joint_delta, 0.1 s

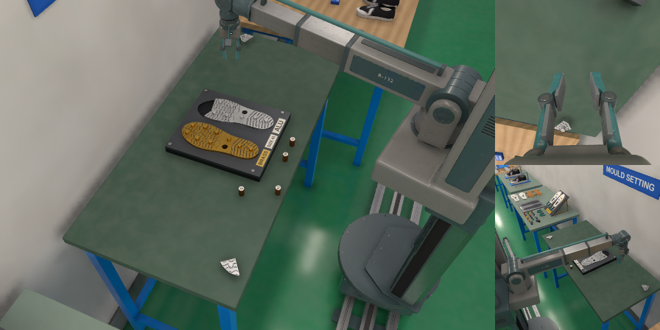R joints -2 94 144 144 0 -93 -124, 797 27 968, 0 0 -100, 81 59 0, 33. Torso joints 659. Base. Camera -13 1063 2009, 36 -50 -79, -82 -58 -1

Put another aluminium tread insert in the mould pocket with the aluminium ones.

R558498517517499503681500 B500500500
